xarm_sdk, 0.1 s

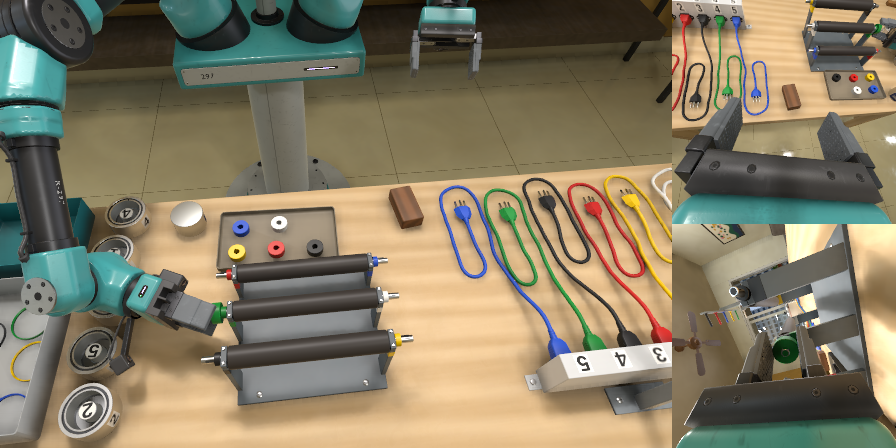R 828 -131 99, 43 90 -6, -15 1 -99, 31. L 458 315 236, 84 -18 -51, -23 -97 -5, 94. Camera 1096 18 714, -56 9 -83, 14 99 2
right.set_servo_cartesian([828.3, -130.6, 99.0, -93.4, 7.7, -26.1])
right.set_gripper_position(279)
left.set_servo_cartesian([458.4, 314.5, 235.8, -175.0, -59.0, -17.7])
left.set_gripper_position(850)

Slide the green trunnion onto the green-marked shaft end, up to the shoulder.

right.set_servo_cartesian([828.5, -128.0, 99.0, -93.4, 7.7, -26.1])
right.set_gripper_position(397)
left.set_servo_cartesian([458.2, 314.9, 235.8, -175.0, -59.0, -17.7])
